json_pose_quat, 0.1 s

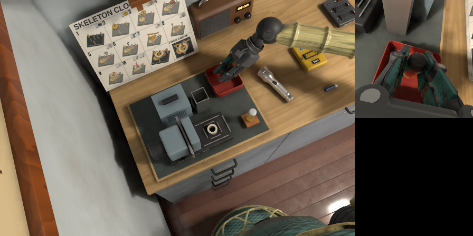R 722 -109 77, 0 70 -72, 100 0 0, 26. Camera 251 156 1086, 36 -4 -93, -39 -91 -11
{"arm": {"position": [0.722, -0.109, 0.077], "rotation": [0.266, -0.655, -0.655, -0.267], "gripper": 0.026}}

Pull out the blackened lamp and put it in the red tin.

{"arm": {"position": [0.722, -0.110, 0.074], "gripper": 0.016}}
